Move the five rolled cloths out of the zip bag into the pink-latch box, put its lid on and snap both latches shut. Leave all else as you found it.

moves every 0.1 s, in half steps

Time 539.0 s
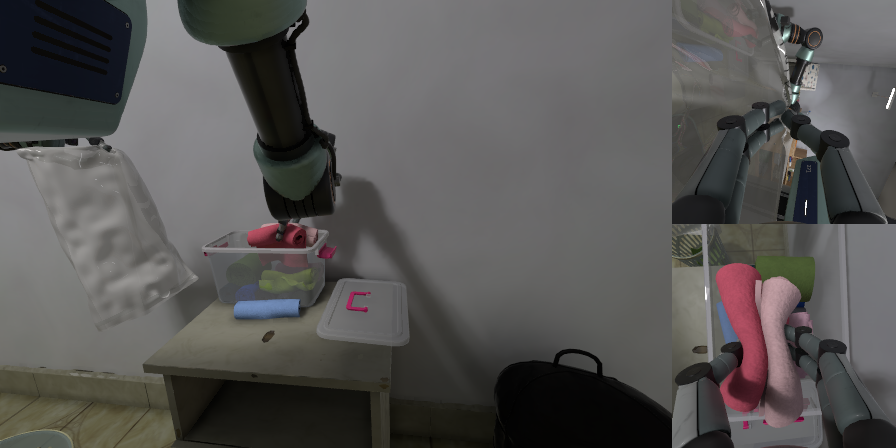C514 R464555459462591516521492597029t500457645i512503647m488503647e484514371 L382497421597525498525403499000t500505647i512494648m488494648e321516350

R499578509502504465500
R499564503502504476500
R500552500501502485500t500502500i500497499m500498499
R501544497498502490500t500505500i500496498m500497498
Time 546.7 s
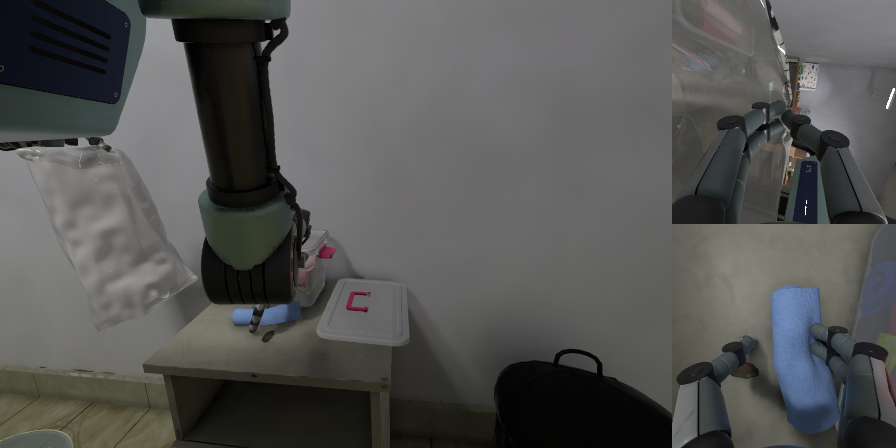C514 R450592421460591505499494600060t500459646i512535647m488536647e474531339 L382497421597525498525403499000t500505647i512494648m488494648e321516350

Rt500505500i500495500m500495500
R501500497t500505500i500495500m500495500
Rt500505500i500495500m500495500
Rt500505500i500495500m500495500
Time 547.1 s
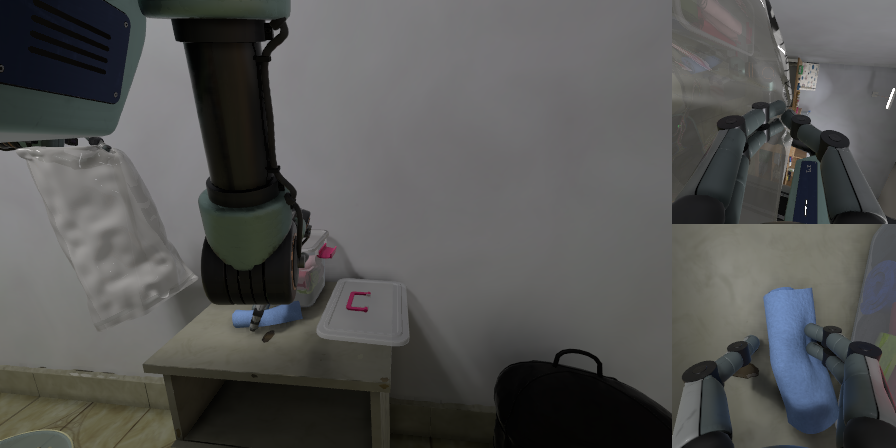C514 R450592421460591505499494600049t500465646i512529647m488532647e474531338 L382497421597525498525403499000t500505647i512494648m488494648e321516350

Rt500505500i500495500m500495500
Rt500505500i500495500m500495500
Rt500505500i500494500m500495500
Rt500506500i500494500m500495500
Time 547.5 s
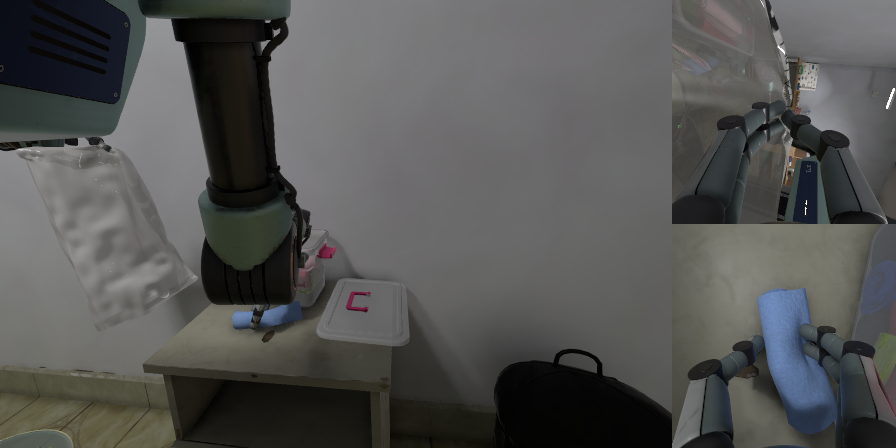C514 R450592421460591505499494600038t500471646i512523647m488528647e474531338 L382497421597525498525403499000t500505647i512494648m488494648e321516350

Rt500506500i500494500m500495500
Rt500506500i500494500m500495500
Rt500506500i500494500m500495500
Rt500506500i500494500m500495500
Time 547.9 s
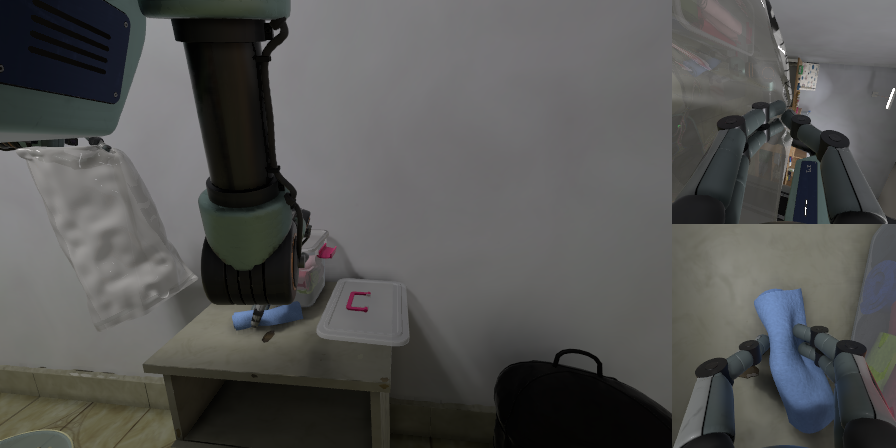C514 R450592421460591505499494600025t500478646i512517647m488523646e474531338 L382497421597525498525403499000t500505647i512494648m488494648e321516350

Rt500506499i500494499m500495500
Rt500506499i500494499m500495500
Rt500506499i500494499
Rt500505500i500494500m500495500
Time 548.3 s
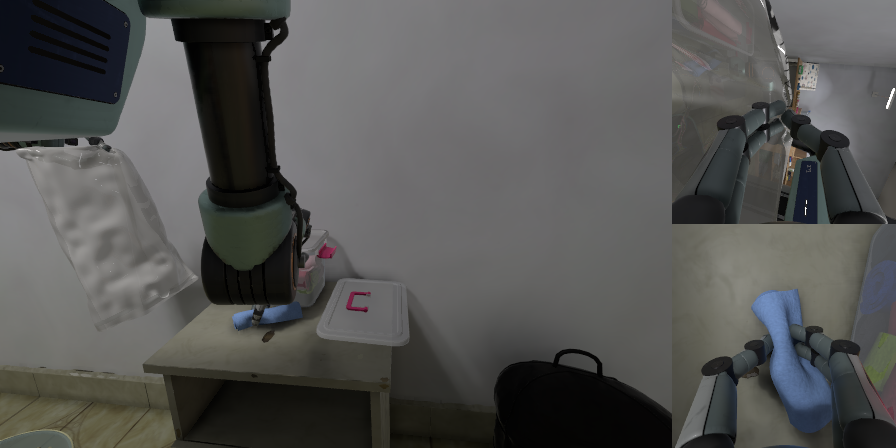C514 R450592421460591505499494600015t500483646i512512648m488518646e474531338 L382497421597525498525403499000t500505647i512494648m488494648e321516350

Rt500505500i500494499
Rt500501500i500493499m500495500
Ri500496499m500495500
Rm500495500
Rt500502499m500494500
Rm500494500
Rm500494500
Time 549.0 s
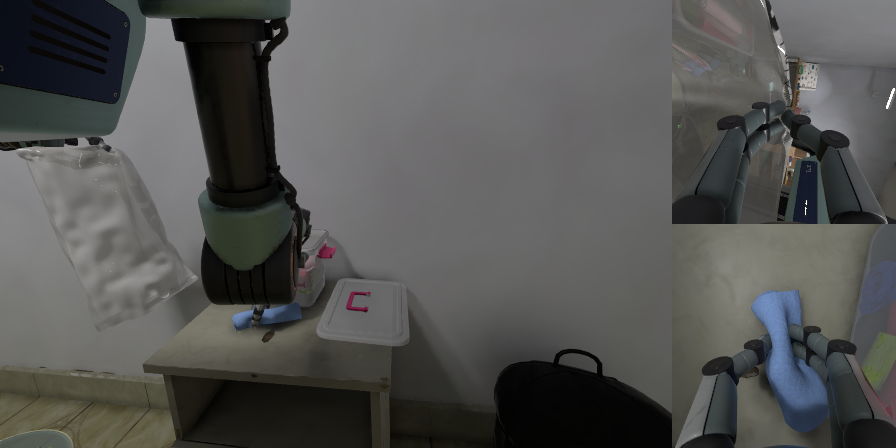C514 R450592421460591506499494600014t500481647i512511648m488513647e474531339 L382497421597525498525403499000t500505647i512494648m488494648e321516350

Rm500493500
Rt500506498i500494498m500497499
Rt500511496i500491496m500494497
Rt500515495i500488495m500491496
R501498497t500514495i500488495m500491496
R502478493499502503500
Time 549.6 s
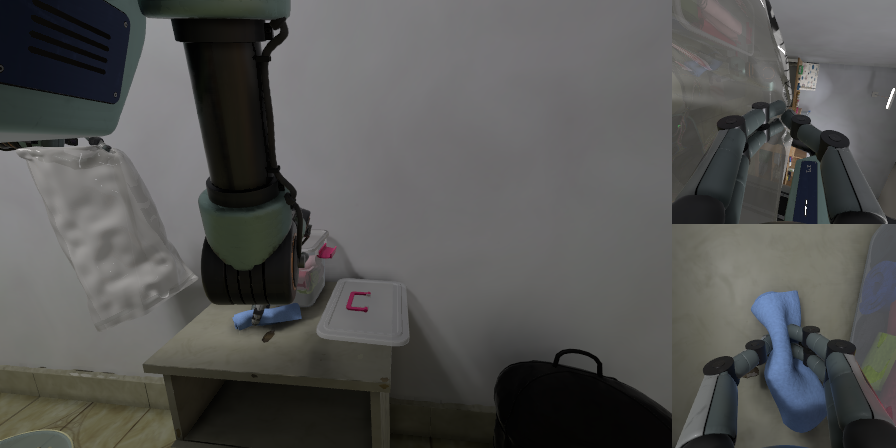C514 R450592421460591505499494600010t500483646i512510647m488511647e474531338 L382497421597525498525403499000t500505647i512494648m488494648e321516350

R502454489500506506500
R503428486499510509500
R504410483498510511500
R509400484498512511500
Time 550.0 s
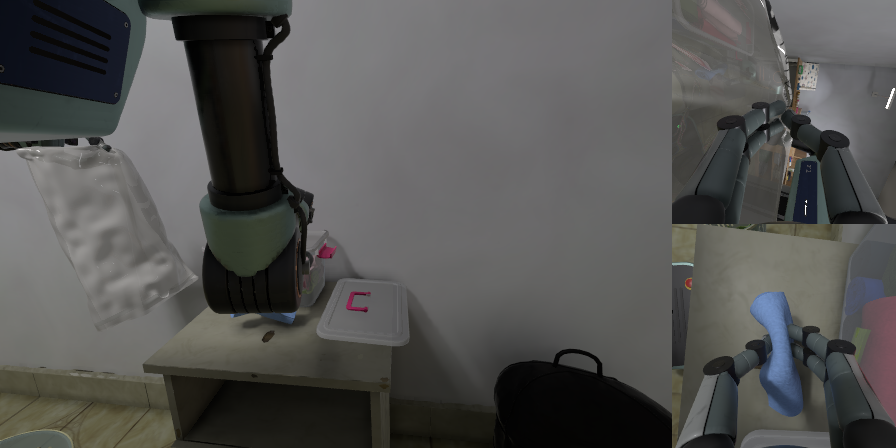C514 R450579419455589507505494600009t500483646i512510647m488510647e476532335 L382497421597525498525403499000t500505647i512494648m488494648e321516350

R511402485496512512500
R514402486497512514500
R517402487499512513500
R517402487499512513500
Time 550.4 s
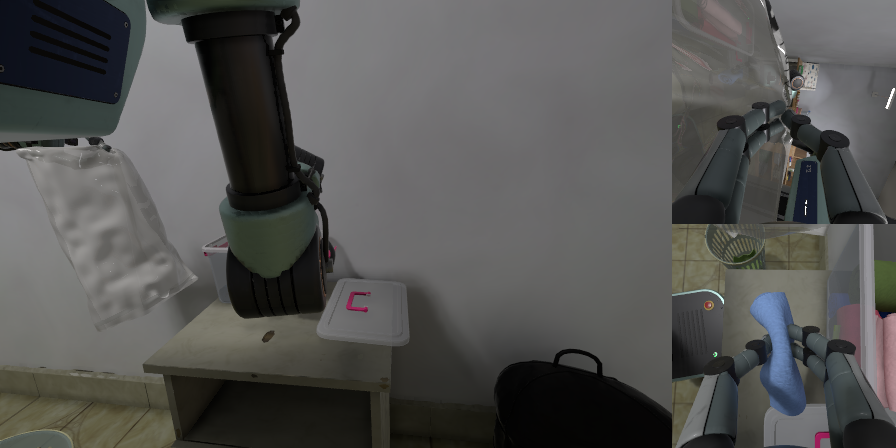C514 R452561416449586510513497599009t500483646i512510647m488510647e483532334 L382497421597525498525403499000t500505647i512494648m488494648e321516350

R515406488497512514500
R514424491498508511500
R510442492498506507500
R505468496500504504500
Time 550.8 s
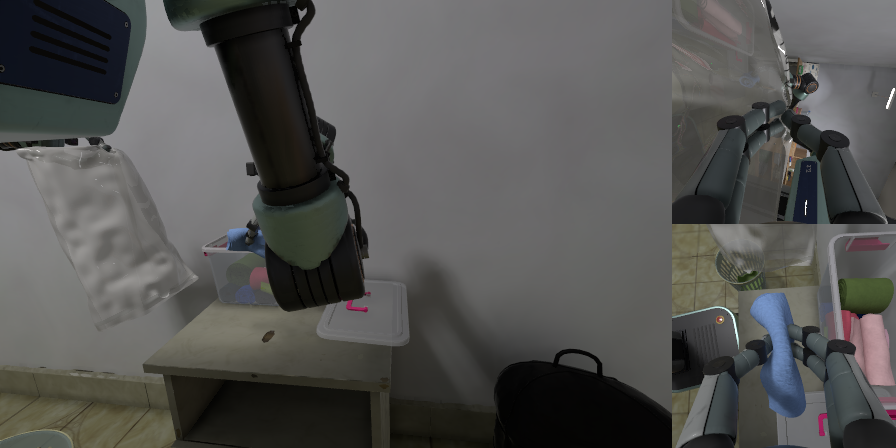C514 R455544414444582513521499598009t500484646i512510647m488510647e493531336 L382497421597525498525403499000t500505647i512494648m488494648e321516350

R501488497499502503500
hold
hold
hold
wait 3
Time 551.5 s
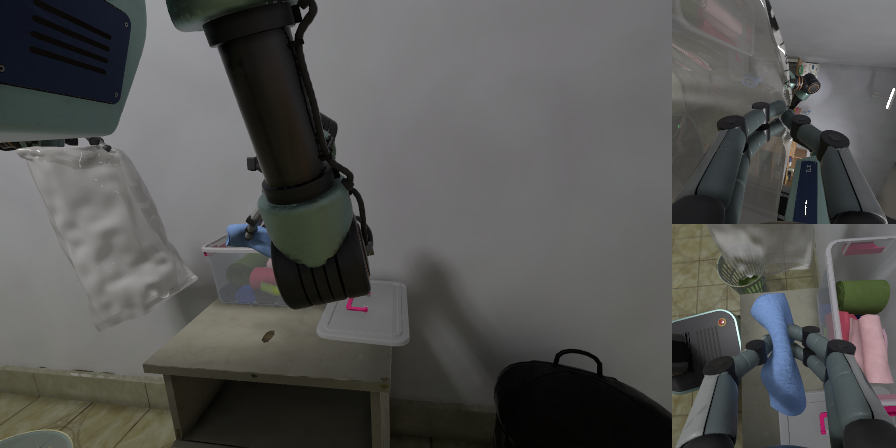C514 R455541414443581513522500598009t500484646i512510647m488510647e494531336 L382497421597525498525403499000t500505647i512494648m488494648e321516350

R506498528500502500500
R512498560498504501500
R517498590497508499500
R521500606497508499500
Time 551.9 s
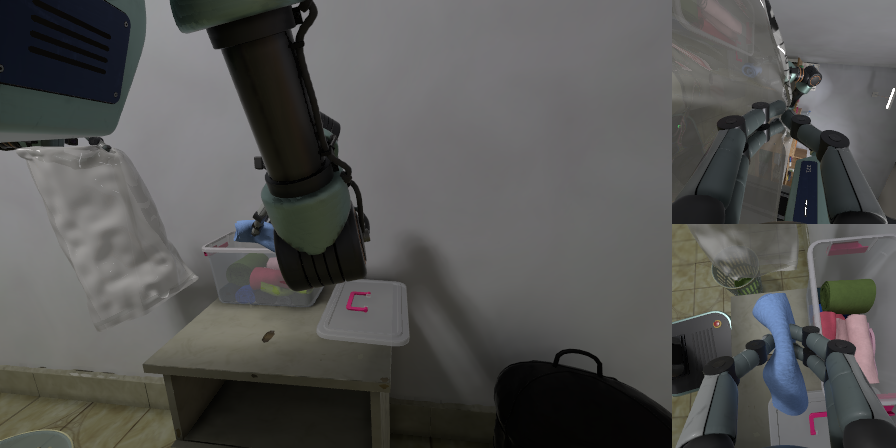C514 R457541425443581513525501597009t500484646i512510647m488510647e493528345 L382497421597525498525403499000t500505647i512494648m488494648e321516350

R522498609499508498500
R523502611499510498500
R518524600496510495500
R515552586492506490500
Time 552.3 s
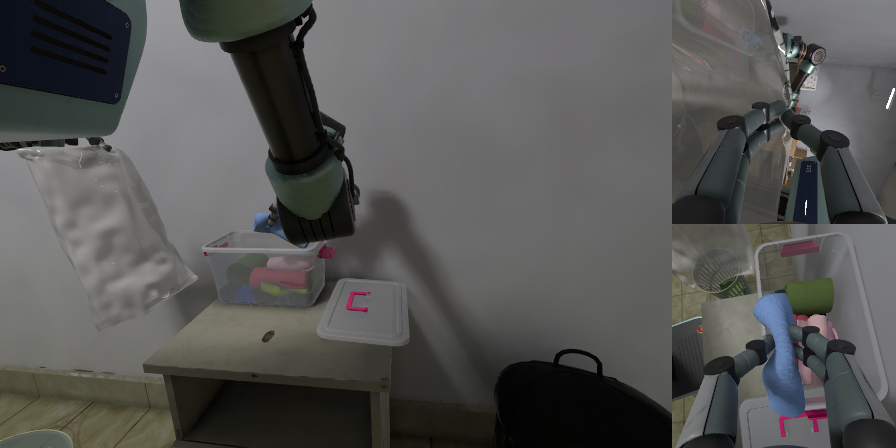C514 R461542445444582515529503596009t500484646i512510647m488510647e491519363 L382497421597525498525403499000t500505647i512494648m488494648e321516350

R508582555490504485500
R503596525489502483500
R500592504490500485500
R500572500492500486500
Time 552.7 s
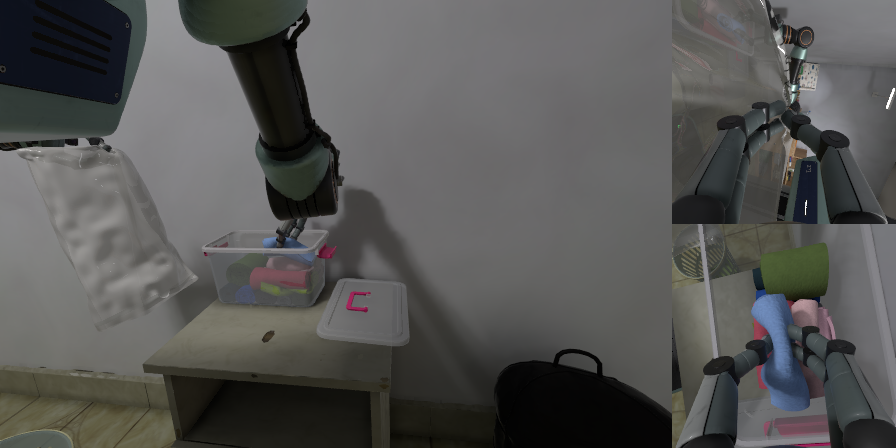C514 R463561455454588508531508595009t500484646i512509647m488510647e486514371 L382497421597525498525403499000t500505647i512494648m488494648e321516350

R499560498496500489500
R499550498498500490500
R500530500t500505497i500497498m500499499
R501508502t500492499i500512499m500513500
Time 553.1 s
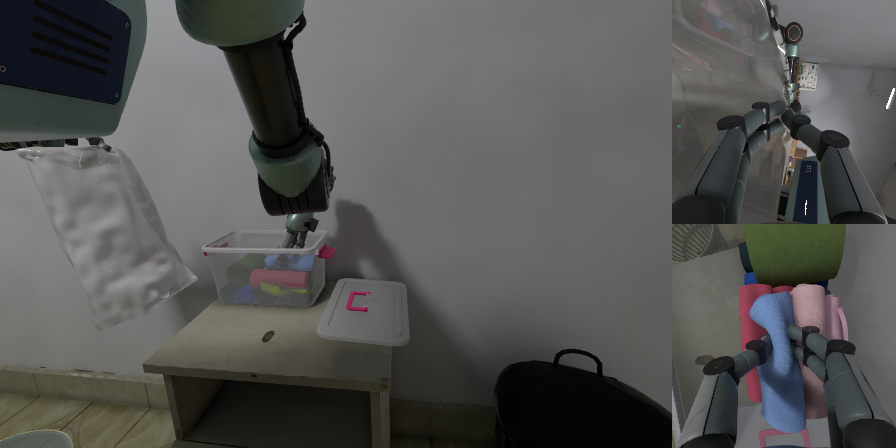C514 R462572455459591505531509595010t500483646i512510647m488511647e484513372 L382497421597525498525403499000t500505647i512494648m488494648e321516350

R503496501t500484499i500522499m500521500
R502494499502500499500t500483500i500522499m500521500
Rm500513500
R502496499502500499500t500496500i500506500m500508500
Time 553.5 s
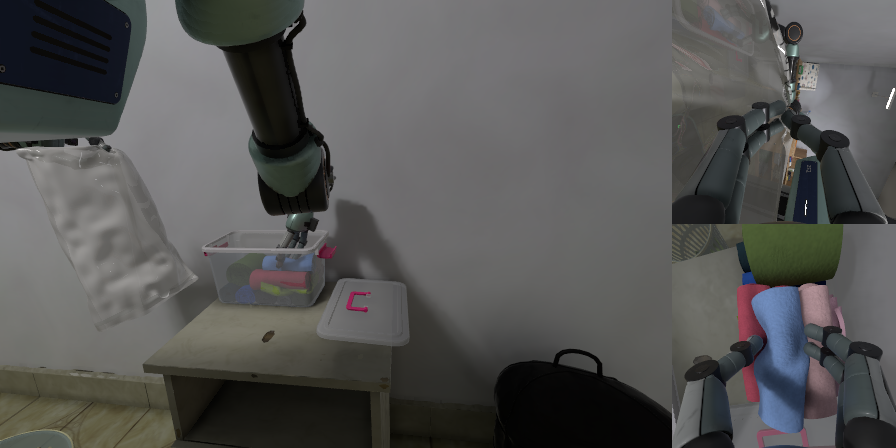C514 R463571455460591506531507595048t500466645i512532646m488531647e484513372 L382497421597525498525403499000t500505647i512494648m488494648e321516350

Rm500503500
R503492501502500499500
R504476500505500502500
R506454500506500504500m500500501
